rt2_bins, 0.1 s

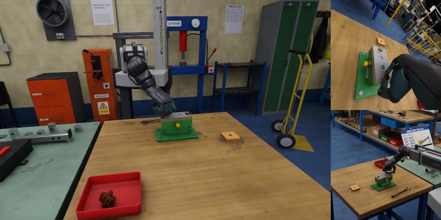R 596 293 95, 0 -2 -100, 31 95 -1, 6, tips 17 30 104, 18 65 105, 6 36 87, -9 31 77, -18 31 68. Base. Camera 1295 414 394, -92 -15 -36, -15 99 -2

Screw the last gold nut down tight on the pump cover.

0 128 129 129 129 128 169 239 128 128 128 128 128 128 128 128 128 128 128 128 128 128 128 128 128 128
